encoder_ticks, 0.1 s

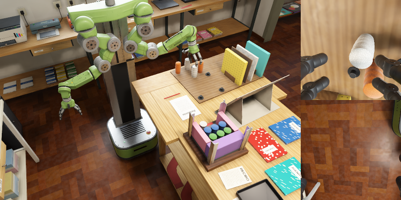R joints 80 -67 91 60 153 90 -17, 128 -473 806, 3 -14 -99, 0 99 -14, 126, tips 18 -74 147, 18 74 147, -18 74 147, -18 -74 147. L joints 74 -43 95 69 66 -140 -16, 230 538 1014, 24 13 -96, -97 3 -24, 63, tips 18 39 146, 18 -39 146, -18 -39 146, -18 39 146. Torso joints 744. Base. Camera 1455 -315 2070, -67 25 -70, 40 92 -6
2962,1287,3080,2727,3794,3074,1853,126,18,-74,147,18,74,147,-18,74,147,-18,-74,147,2886,1557,3125,2834,2795,456,1868,63,18,39,146,18,-39,146,-18,-39,146,-18,39,146,744,0,0,2048

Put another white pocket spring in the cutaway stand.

2962,1288,3080,2727,3794,3074,1854,126,18,-74,147,18,74,147,-18,74,147,-18,-74,147,2906,1557,3117,2844,2791,461,1850,63,18,39,146,18,-40,146,-18,-39,146,-18,39,147,744,0,0,2048
